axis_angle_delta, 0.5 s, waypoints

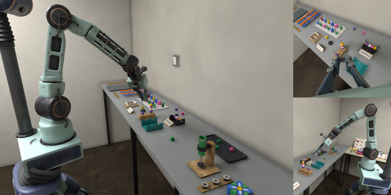R 531 36 175, 51 35 -78, 58 -82 1, 18. Base. Camera -106 -868 516, 56 77 -30, 80 -59 -3

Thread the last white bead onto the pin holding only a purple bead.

position: -1.0 3.6 -0.8; rotation: -0.24 0.41 0.88 4.5; gripper: 1.4
base: 0.0 0.0 0.0
